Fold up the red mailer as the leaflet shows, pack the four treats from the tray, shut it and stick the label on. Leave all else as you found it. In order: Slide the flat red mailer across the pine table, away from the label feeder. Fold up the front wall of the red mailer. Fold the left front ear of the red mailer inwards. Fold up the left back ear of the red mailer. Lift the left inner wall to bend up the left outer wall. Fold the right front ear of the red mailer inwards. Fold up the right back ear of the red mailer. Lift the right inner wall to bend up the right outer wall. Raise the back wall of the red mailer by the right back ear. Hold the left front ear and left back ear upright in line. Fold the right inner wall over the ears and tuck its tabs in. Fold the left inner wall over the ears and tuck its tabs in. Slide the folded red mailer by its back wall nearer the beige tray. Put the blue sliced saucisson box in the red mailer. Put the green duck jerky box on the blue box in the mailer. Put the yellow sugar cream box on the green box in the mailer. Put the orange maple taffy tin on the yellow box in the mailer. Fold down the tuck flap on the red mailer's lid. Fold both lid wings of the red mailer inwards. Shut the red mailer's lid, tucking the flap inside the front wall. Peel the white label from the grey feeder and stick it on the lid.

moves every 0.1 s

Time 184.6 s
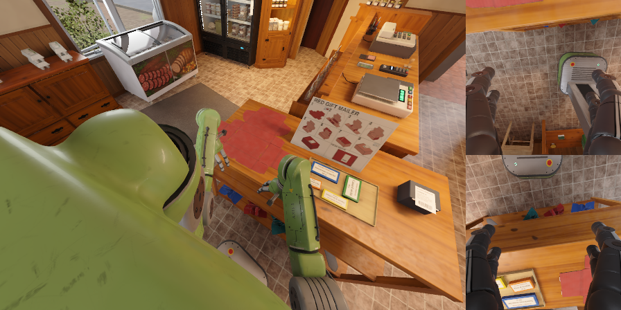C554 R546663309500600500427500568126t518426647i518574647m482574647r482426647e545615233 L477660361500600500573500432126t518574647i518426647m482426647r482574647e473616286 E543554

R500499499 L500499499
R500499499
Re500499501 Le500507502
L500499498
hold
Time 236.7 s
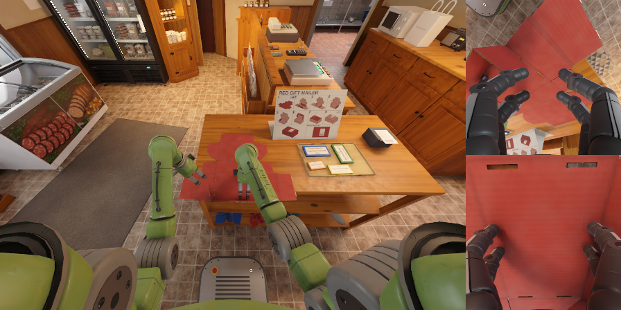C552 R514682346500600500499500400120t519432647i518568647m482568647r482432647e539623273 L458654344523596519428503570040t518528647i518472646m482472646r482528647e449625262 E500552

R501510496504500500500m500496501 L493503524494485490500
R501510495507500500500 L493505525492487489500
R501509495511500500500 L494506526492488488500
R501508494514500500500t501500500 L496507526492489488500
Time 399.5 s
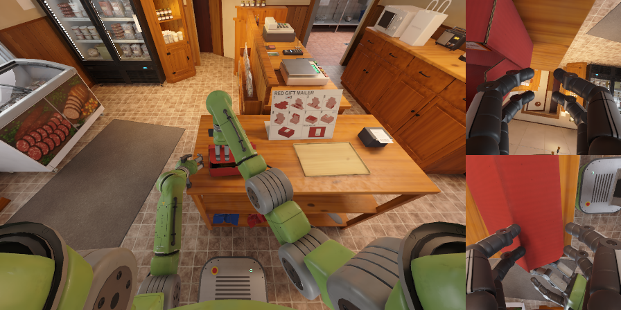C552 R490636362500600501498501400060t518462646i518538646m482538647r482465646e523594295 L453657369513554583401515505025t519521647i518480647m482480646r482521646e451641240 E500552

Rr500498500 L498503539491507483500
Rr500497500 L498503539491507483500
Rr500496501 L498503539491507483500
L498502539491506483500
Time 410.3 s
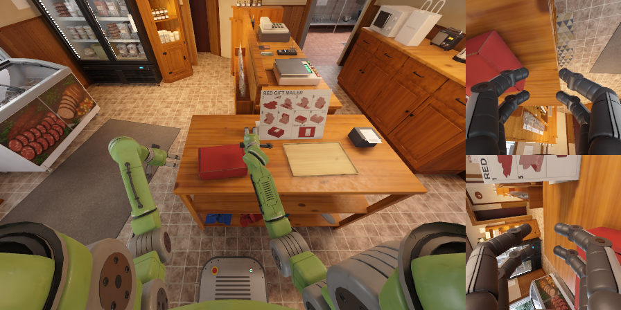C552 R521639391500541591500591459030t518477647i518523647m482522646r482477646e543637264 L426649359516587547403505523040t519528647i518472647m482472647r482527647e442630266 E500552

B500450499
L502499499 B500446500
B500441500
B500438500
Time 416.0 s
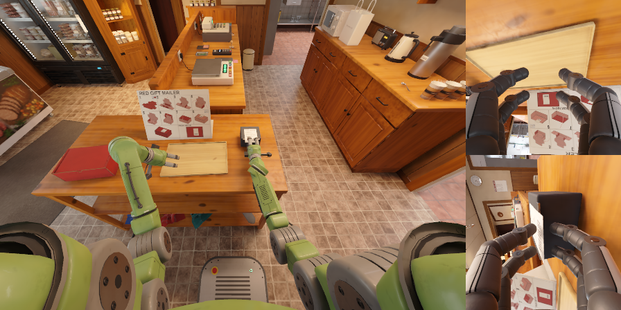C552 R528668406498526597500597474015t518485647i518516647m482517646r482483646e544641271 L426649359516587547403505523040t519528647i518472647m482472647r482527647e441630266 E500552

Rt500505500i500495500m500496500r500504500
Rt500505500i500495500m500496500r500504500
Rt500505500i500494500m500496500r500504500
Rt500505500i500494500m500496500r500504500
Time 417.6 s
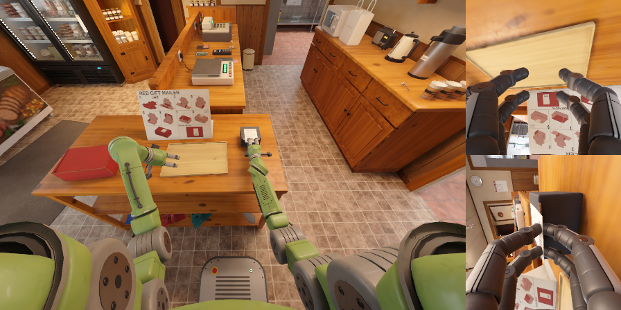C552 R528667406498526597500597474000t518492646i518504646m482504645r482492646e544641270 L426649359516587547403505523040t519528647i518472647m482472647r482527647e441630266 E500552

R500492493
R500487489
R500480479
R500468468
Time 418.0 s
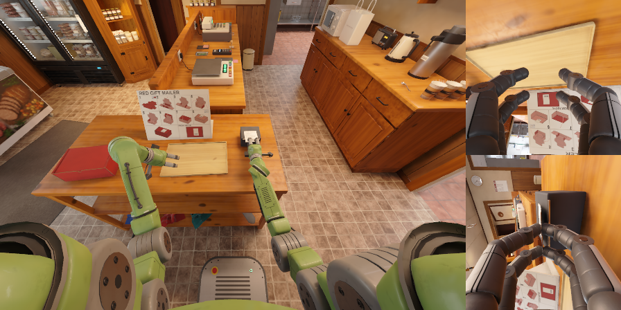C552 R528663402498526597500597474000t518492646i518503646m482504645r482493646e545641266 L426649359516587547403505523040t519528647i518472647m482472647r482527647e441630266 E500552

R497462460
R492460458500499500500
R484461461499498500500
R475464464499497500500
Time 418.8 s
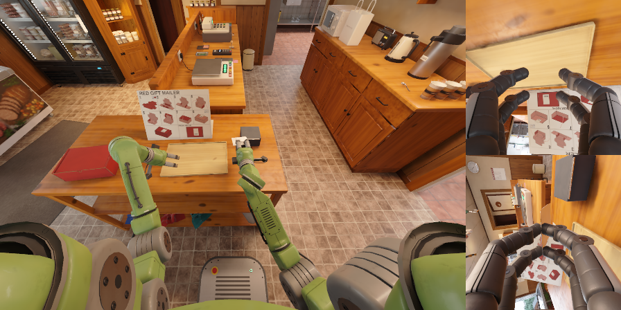C552 R508634370491530595503596471000t518492646i518503646m482504645r482493646e548640246 L426649359516587547403505523040t519528647i518472647m482472647r482527647e441630267 E500552

R468481473498495500500
R483490485
hold
hold
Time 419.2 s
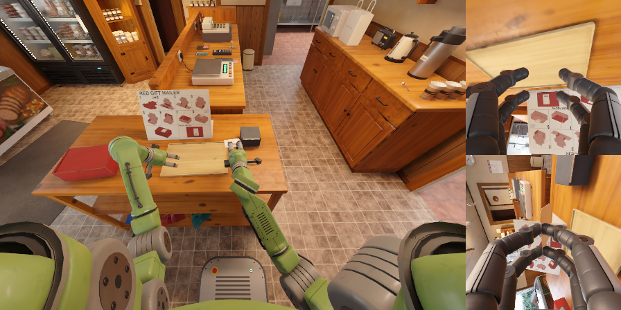C552 R501631365487531594504595469000t518492646i518503646m482504645r482493646e548639246 L426649359516587547403505523040t519528647i518472647m482472647r482527647e441630267 E500552

hold
hold
hold
B500503500
B500507500
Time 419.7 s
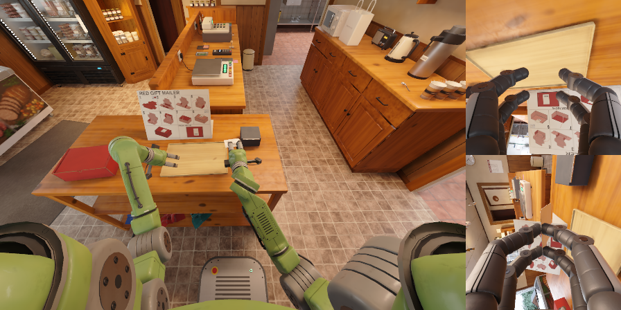C552 R501631365487531594504595469000t518492646i518503646m482504645r482493646e548639245 L425649359516587547403505523040t519528647i518472647m482472647r482527647e441630267 E500552

Ri500486493 B500513500
B500518500
B501523500
B501528500
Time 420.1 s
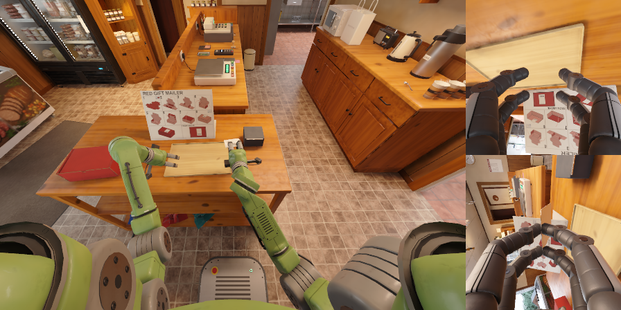C552 R501631365487531594504595469000t518492646i518503646m482504645r482493646e547639246 L425649359516587547403505523040t519528647i518472647m482472647r482527647e441630267 E500552

B501533500
B501537500
B501541501
B501546501
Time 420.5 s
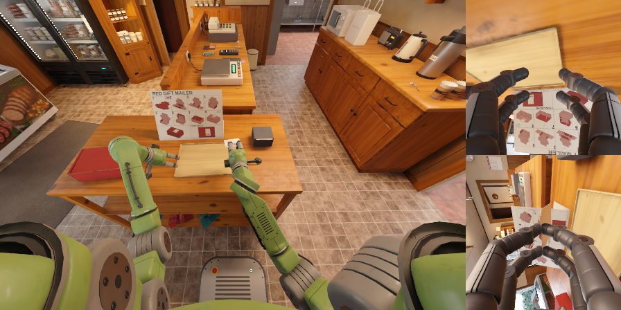C552 R501631365487531594504595469000t518492646i518503646m482504645r482493646e545639246 L425649359516587547403505523040t519528647i518472647m482472647r482527647e439630267 E500552

B501550500
B501553500
B501556500
B501560500
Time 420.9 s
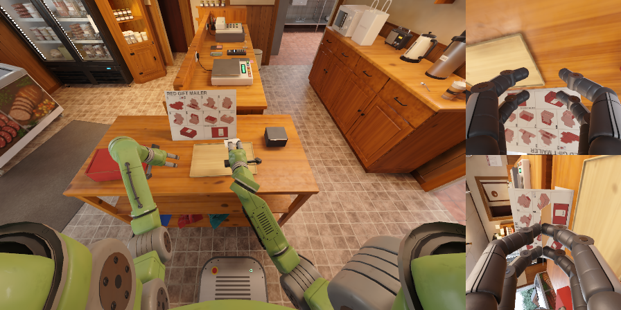C552 R501631365487531594504595469000t518492646i518503646m482504645r482493646e545639246 L425649359516587547403505523040t519528647i518472647m482472647r482527647e438630267 E500552

Rt500511494 B501562500
B501564501
B501566501
B502568500
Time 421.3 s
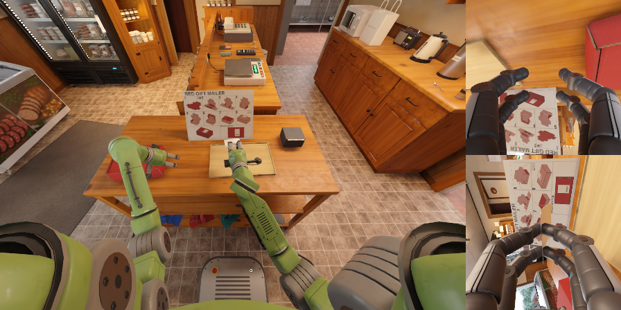C552 R501631365487531594504595469000t518492646i518503646m482504645r482493646e548639245 L425649359516587547403505523040t519528647i518472647m482472647r482527647e441630267 E500552

B502569500
B502569500
B501570501
B501570500
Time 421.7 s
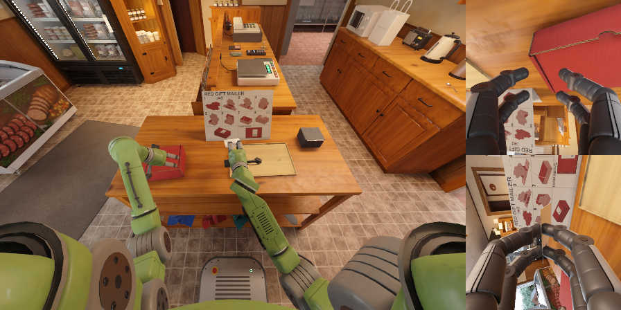C552 R501631365487531594504595469000t518492646i518503646m482504645r482493646e545639245 L426649359516587547403505523040t519528647i518472647m482472647r482527647e438630267 E500552

B501569500
B502568500
B502567501
B501565501
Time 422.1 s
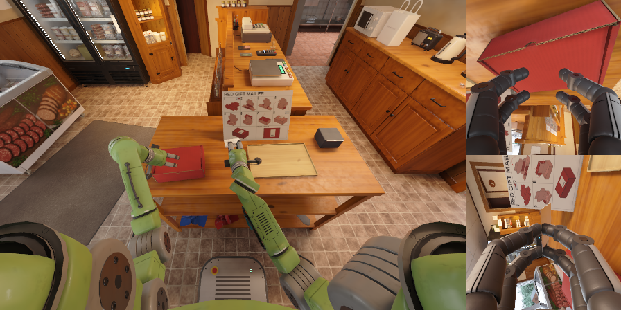C552 R501631365487531594504595469000t518492646i518503646m482504645r482493646e548639246 L426649359516587547403505523040t519528647i518472647m482472647r482527647e442630267 E500552

B501562500
B501560500
B502557500
B501555501
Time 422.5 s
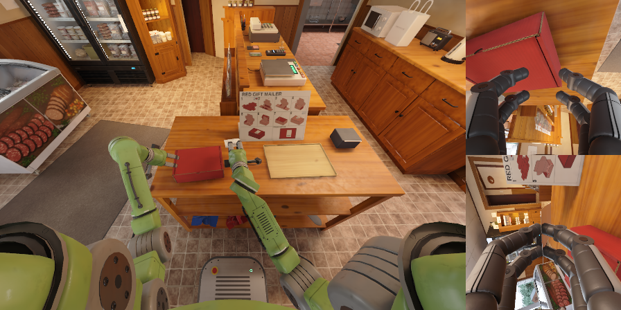C552 R502631365487531594504595469000t518492646i518503646m482504645r482493646e549639245 L426649359516587547403505523040t519528647i518472647m482472647r482527647e442630267 E500552

B501551500
B501547500
B501543500
B501539501
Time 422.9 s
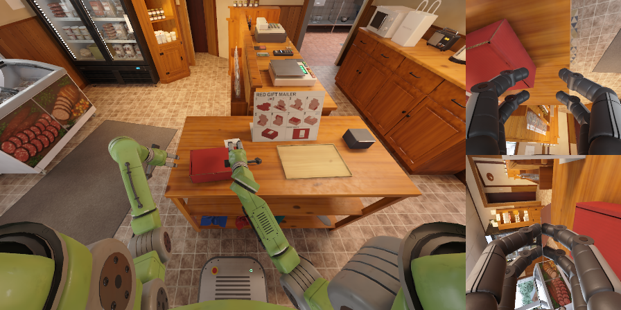C552 R502631365487531594504595469000t518492646i518503646m482504645r482493646e549639245 L426649359516587547403506523040t519528647i518472647m482472647r482527647e442630267 E500552

B500534500
B501529500
B500524500
B501519500
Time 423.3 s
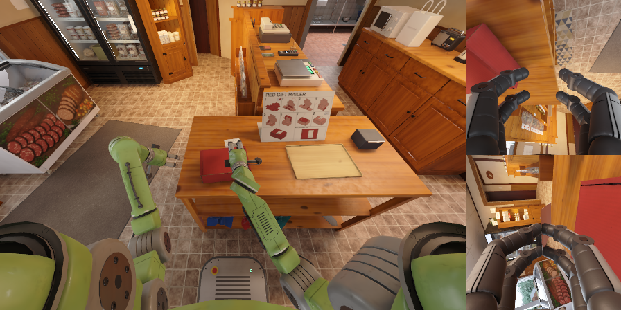C552 R502631365487531594504595469000t518492646i518503646m482504645r482493646e549639245 L426649359516587547403505523040t519528647i518472647m482472647r482527647e442630267 E500552

B500514500
B500509500
Rt500512494m500490495r500515492
hold
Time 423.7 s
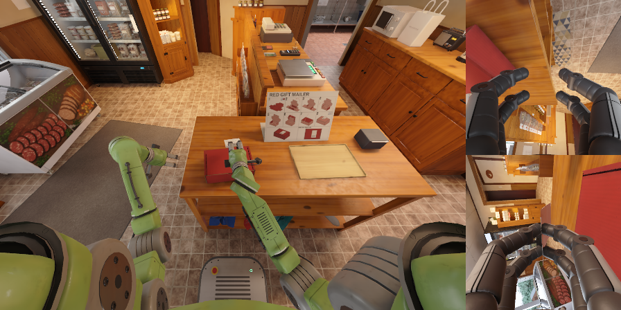C552 R502631365487531594504595469000t518492646i518503646m482504645r482493646e549639245 L426649359516587547403505523040t519528647i518472647m482472647r482527647e442630266 E500552

hold
hold
hold
hold
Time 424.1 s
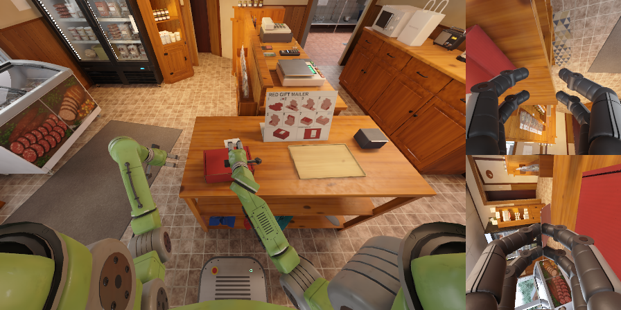C552 R501631365487531594504595469000t518492646i518503646m482505645r482493646e548639246 L425649359516587547403505523040t519528647i518472647m482472647r482527647e441630267 E500552

R498510499499500500500 L518497507494497496500
R498520498498500500500 L536493515487495492500
R499526499497500499500 L546491520484494490500
R499525500497500499500 L547492520484494490500
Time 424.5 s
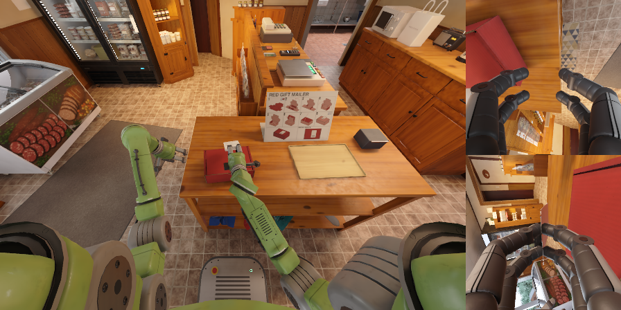C552 R501637365488533593505594467000t518492646i518503646m482505645r482493646e549640245 L437647364522591535403517516040t519528647i518472647m482472647r482527647e442623276 E500552

R498525499497500500500 L547492519484494490500
R497525498497500500500 L545492519484494489500
R498525498495500499500 L545492518484493489500
R498524498493500499500 L545493518484493489500
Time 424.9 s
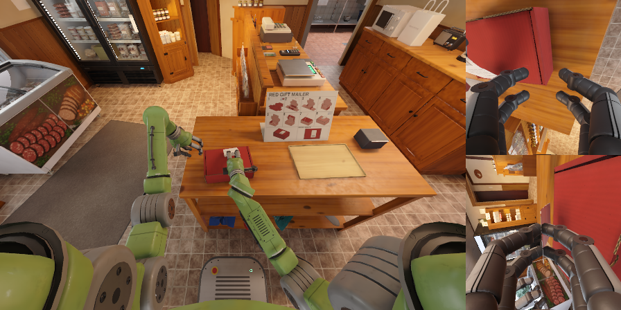C552 R499648365488538592505592462000t518492646i518503646m482505645r482493646e549641245 L456645372533593515406533501040t519528647i518472647m482472647r482527647e445611290 E500552

R500521496490500499500 L546497517486494489500
R501517495489500499500 L548503516489496488500
R501514495489500498500 L550511513494498487500
R501511495490500499500 L552518511499499486500
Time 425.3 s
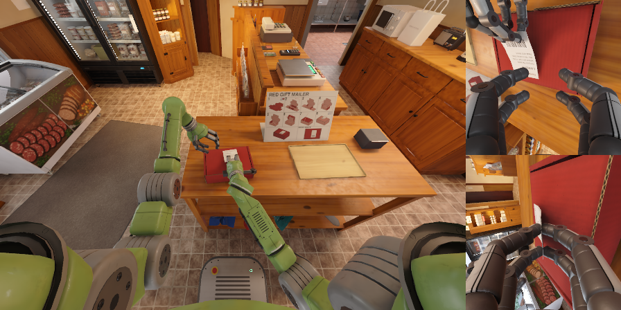C552 R499657363489551585507586449000t518492646i518503646m482505645r482493646e547640246 L477646378547588502412547489040t519528647i518472647m482472647r482527647e449604301 E500552

R501507496494500499500 L552523509502499486500
L548525508503499487500
L533523505503500491500
L516519502502500496500
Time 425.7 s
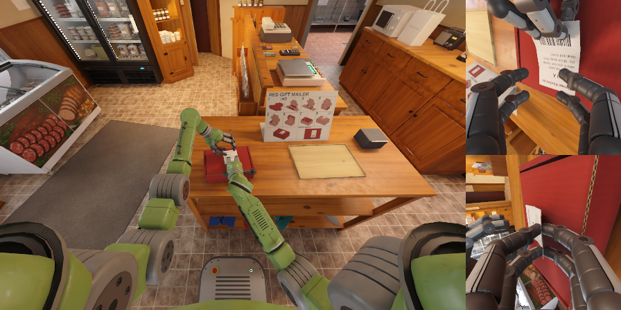C552 R499659363489556582508583445000t518492646i518503646m482505645r482493646e547639247 L496655382561579503421561489040t519528647i518472647m482472647r482527647e453609302 E500552

L505514500
L501511498
L500506498
hold
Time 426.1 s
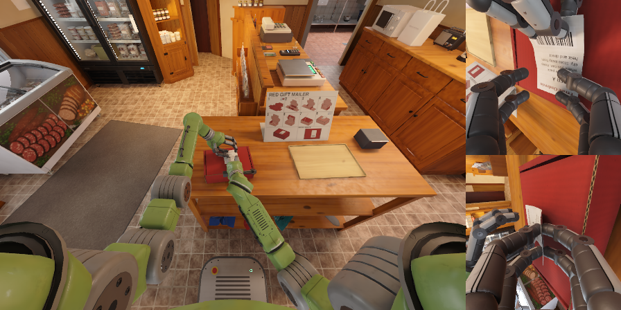C552 R500659363490556582508583445000t518492646i518503646m482505645r482493646e547639247 L497659382562579504422562490037t519525646i518472647m482472647r482526647e454611302 E500552

L500504498t499503501r500502500
Lt499504501r500503500
Rt500509496i500490495m500492497r500511495 Lr500504500
Rt500503499i500496499m500497499r500504499 Lt500506501
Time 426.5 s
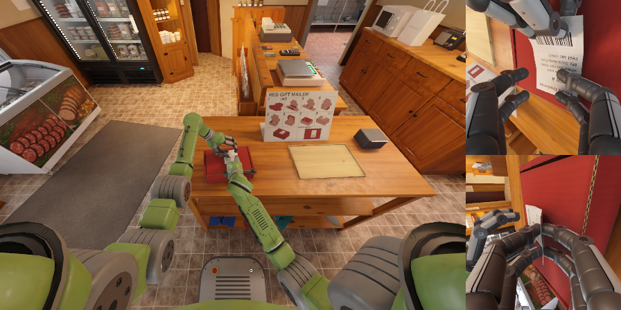C552 R500659363490556582508583445000t518492646i518503646m482505645r482493646e547639247 L497659382562579504422562490037t518525646i518472647m482472647r482526646e454611302 E500552

Rt500499500i500501500m500501500r500499500 Lr500505500
Rt500499500i500501500m500501500r500499500 Lt500506501
Rt500498499i500502499m500502499r500498499 Lt500507502r500505501
Rt500497499i500502499m500502499r500498499 Lr500506502
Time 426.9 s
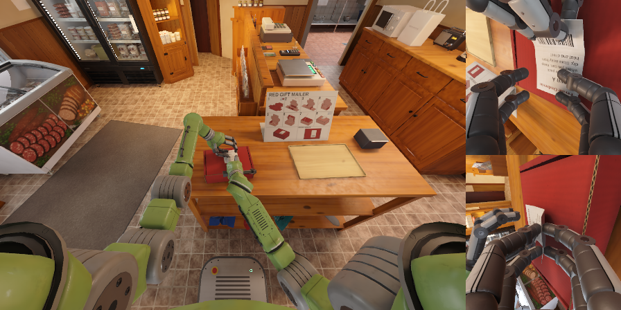C552 R499659363489556582508583445000t518490646i518506647m482507646r482491646e547639247 L497659382562579504422562490038t518526646i518472647m482472647r482526645e454611302 E500552

Rt500494500i500507499m500506500r500494500
Rt500489501i500516499m500512501r500489501 Lt500507501
Rt500489501i500519499m500513501r500488501
Rt500493501i500516499m500510501 Lt500507501r500506501
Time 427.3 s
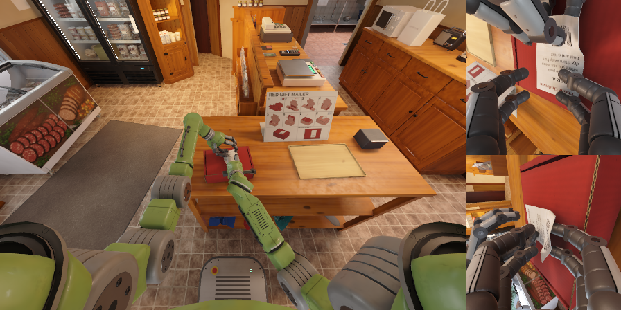C552 R499658363489556582507583445023t518480646i518518646m482517646r482482646e547639248 L497659382562579505422562490040t518528646i518472647m482472647r482527646e454611302 E500552

Ri500513499m500506500
Ri500512500m500504501
Rm500504501r500499500
Ri500510502 Lr500507501
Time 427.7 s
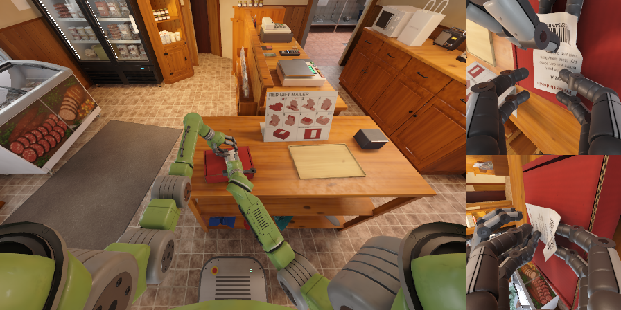C552 R499658363489555583508583445030t518477647i518523645m482523647r482477647e546639248 L497659382562579505422562490040t518528646i518472647m482472647r482527646e454611303 E500552

Ri500510502 Lr500507502
hold
Ri500509502
hold
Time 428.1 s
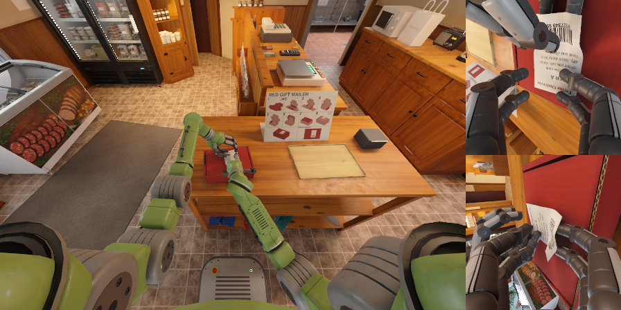C552 R499658363489555583508583445031t518477647i518524645m482523647r482477647e546639248 L497659383562579505422562490041t518529647i518472647m482472647r482527647e454611303 E500552

Ri500508502
R501501496498500500500i500508502
R501498494496500500500 Lt500504501
R501496492495500500500m500501500 Lr500507501
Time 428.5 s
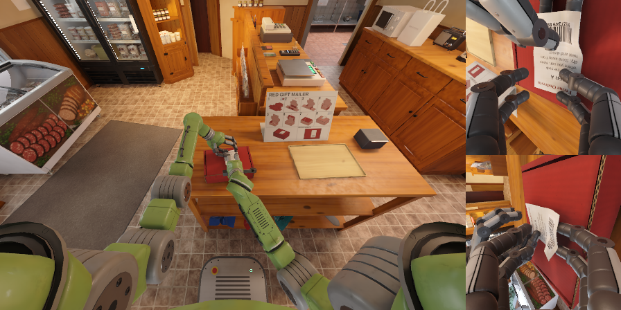C552 R500657363489557581508582443034t518477647i518526647m482525647r482477647e546639248 L497658383562579505422562490041t519529647i518472647m482472647r482528647e454611303 E500552

R501496489495500499500i500504501m500499499
R502497486 Lr500508501
R502498483498500500500i500498500m500499499
R503498480i500494499
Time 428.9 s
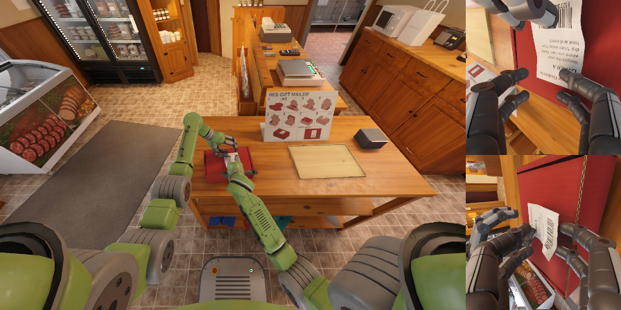C552 R500656357490561578508579439037t518477647i518530648m482524647r482477647e547638246 L497658382562579505422562490040t519528647i518472647m482472647r482528647e454611302 E500552

R504496478i500493499
R515490480499500500500i500495499 Lt499504501
R529482485498500500500m500500499
R541482497496500499500
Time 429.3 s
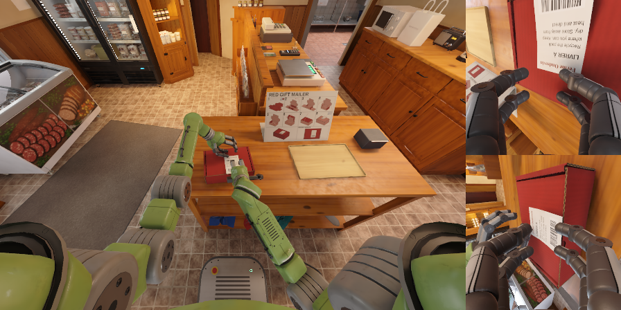C552 R506652350490562578508578438031t518477647i518524647m482523646r482477647e552637240 L497658383562579505422562490040t518528647i518472647m482472647r482528647e454611303 E500552

R547488508495500499500
R549491515495500499500m500500501 L500504493
R549491518495500499500 L501504486
R548490519496501499500 L502504480
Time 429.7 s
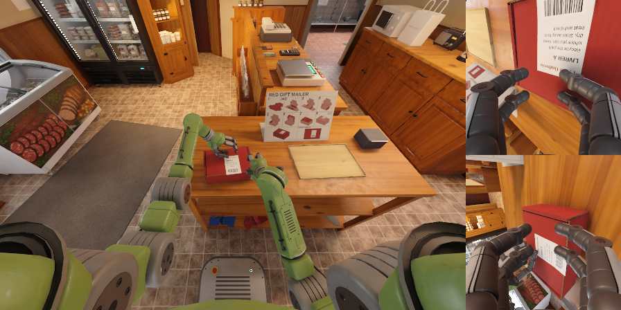C552 R526648355490568573509573433030t518477647i518523647m482523647r482477647e550635240 L497658380561579505422562490041t518529647i518472647m482472647r482529647e454613300 E500552

R548490519496501499500 L502504476t501503501
R548489519496501499500 L503504474e500515479
R548490519496500499500 L503504474e500516480
R548490520497500499500 L504504476r500506502e500514481
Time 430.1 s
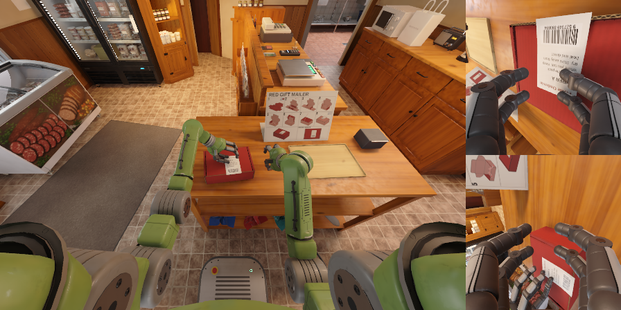C552 R546644363491572569510569429030t518477647i518523647m482523647r482477647e549633251 L499659372561579505422562490041t518529647i518472647m482472647r482529647e454618292 E500552

R547490520497501499500 L504504477t501502501r500505502
R532492514 L509504483t501501500
R513496505 L514504490r500505501
R502499499500500500500 L519503497r500505501
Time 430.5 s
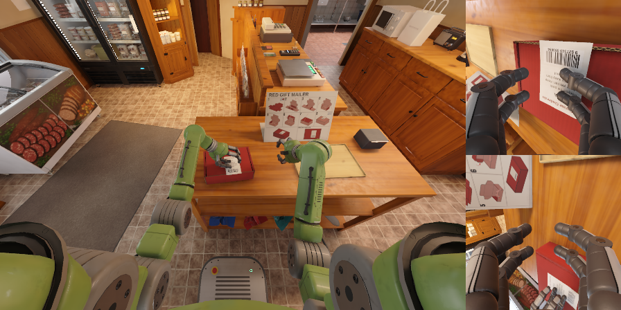C552 R559642369491574567510567427030t518477647i518523647m482523647r482477647e552631259 L502659365561579505422561490041t519529647i518472647m482472647r482529647e455621286 E500552

R500499498500500500500 L519503502
R500500499 L514503509
L506503516t499500500
L500503521
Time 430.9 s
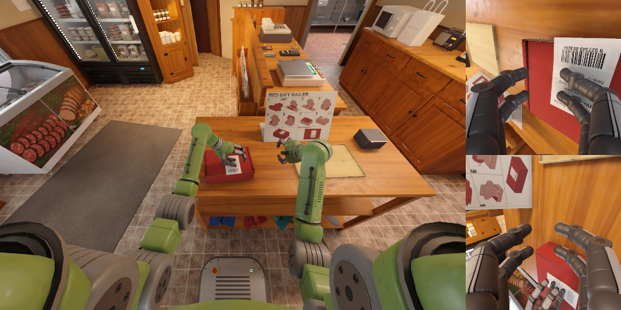C552 R559642369491574567510567427030t518477647i518523647m482523647r482477647e552631260 L508659368561579505422561490041t519529647i518472647m482472647r482528647e458619291 E500552

L497503523t499499500r500505501
L496503523
L495502522r500506501
L495502519r500507501
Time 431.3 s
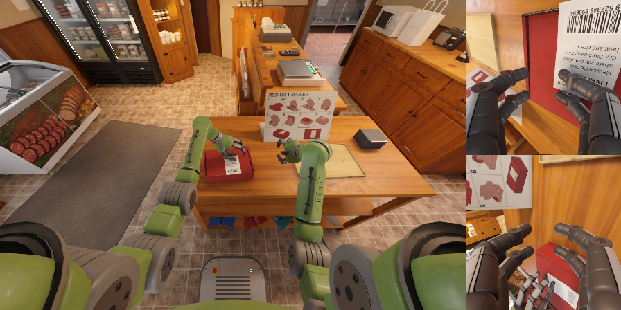C552 R559642369491574567510567427030t518477647i518523647m482523647r482477647e552631260 L507659377561579504422562490039t518527647i518472647m482472647r482527647e458614300 E500552

L496501515t500501500
L492487507
L486470498r500508501
R499499499 L477463488r500501500
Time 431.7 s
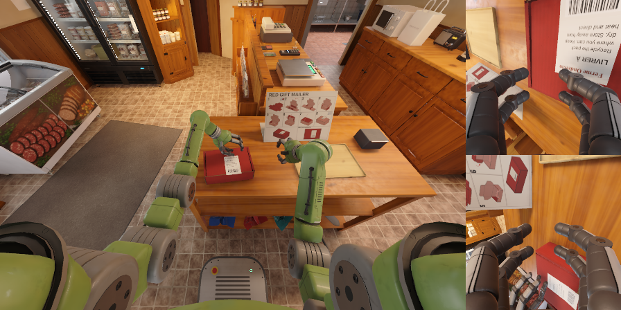C552 R559642368491574566510567426030t518477647i518523647m482523647r482477647e552631259 L504654382562579504422562490040t518528647i518472647m482472647r482532648e457611302 E500552

L468470478r500496499
L462479472
L459484471
L459486472r500498500
